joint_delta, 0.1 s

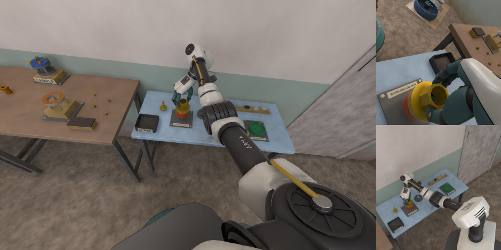R joints 66 20 47 50 -113 -93, 598 -324 132, -1 1 -100, -5 100 1, 38, tips 15 20 124, 24 73 126, 6 73 125, -10 42 56, -22 42 51. Torso joints 218. Base. Head -30 45. Camera 139 -44 655, 49 -35 -80, -49 -87 8

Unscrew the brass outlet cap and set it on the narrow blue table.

R498502517505492510485t499521495i499488497m500490497r499500500l500500500 B500500500
